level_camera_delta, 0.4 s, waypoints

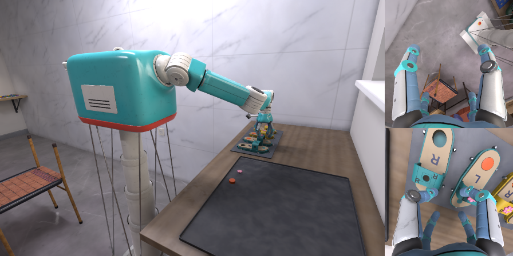R 381 422 1055, 1 100 -1, 79 0 61, 58, tips 0 -36 123, 36 0 123, 0 36 123, -36 0 123. L -464 159 1364, 0 100 0, 87 0 -50, 126, tips 0 73 123, 73 0 123, 0 -73 123, -73 0 123. Base. Camera 509, -2 33 94, 100 5 0

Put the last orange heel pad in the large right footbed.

R454499352501536499501t500499500i500500500m500501500r500500500 L500500500500500500500 B500500500
